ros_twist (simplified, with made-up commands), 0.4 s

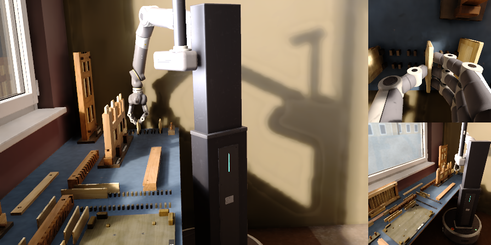R 676 12 82, 3 4 -100, 54 84 5, 4, tips 0 -15 176, 30 13 178, 0 13 178, -30 13 178. Base. Camera -1325 981 529, 82 -53 -21, -55 -83 -4

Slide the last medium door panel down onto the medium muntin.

twist: {linear: {x: -0.017, y: 0.002, z: 0.087}, angular: {x: 0.01, y: 0.02, z: -0.02}}
gripper: {position: 0.000}
thumb: {thumb_x: 0.000, thumb_y: 0.000, thumb_z: 0.000}
index: {index_x: 0.000, index_y: 0.000, index_z: 0.000}
middle: {middle_x: 0.000, middle_y: 0.000, middle_z: 0.000}
ring: {ring_x: 0.000, ring_y: 0.000, ring_z: 0.000}
cmd_vel: {linear: {x: 0.000, y: 0.000}, angular: {z: 0.000}}
